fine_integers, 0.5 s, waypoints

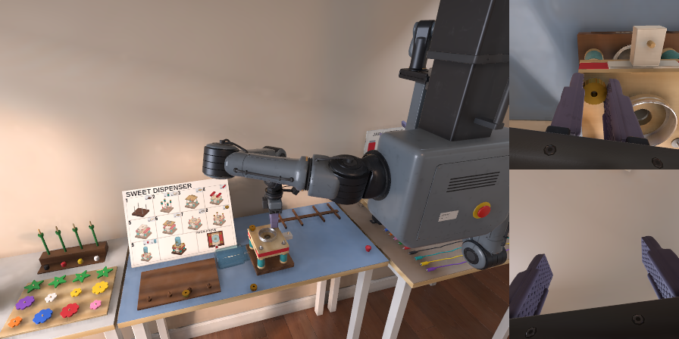R 513 -245 412, 95 6 30, 10 87 -49, 94. L 375 337 126, 0 0 -100, -99 13 0, 24. Base. Camera -555 608 845, 88 -19 -44, -22 -98 -2
51337,-24464,41182,-3794,12137,-4063,9400,37458,33696,12598,-20753,23580,69,2373,0,0,0

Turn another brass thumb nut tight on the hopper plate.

51335,-24475,41207,-3805,12092,-4068,9400,37455,33693,12451,-13947,28133,69,3873,-11,-4,3
